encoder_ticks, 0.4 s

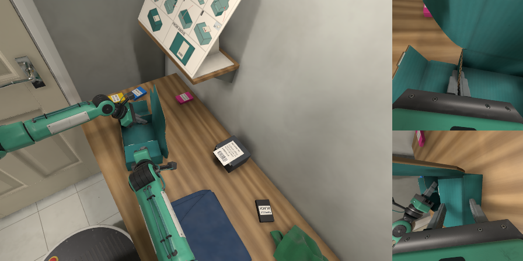R joints 39 15 -85 91 21 -38 104, 490 152 83, 36 64 -68, -13 -69 -72, 54. L joints 0 21 -2 88 39 -45 -28, 596 345 29, 66 -24 -71, -36 -93 -2, 2. Torso joints 831. Base. Camera 330 -204 803, 46 37 -81, 75 -64 13
2493,2219,1084,3083,2287,1614,3234,54,2046,2290,2022,3046,2497,1533,1728,2,831,0,0,2048

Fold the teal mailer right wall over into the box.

2499,2221,1078,3085,2287,1618,3241,54,2043,2288,2018,3038,2502,1543,1719,0,830,0,0,2048
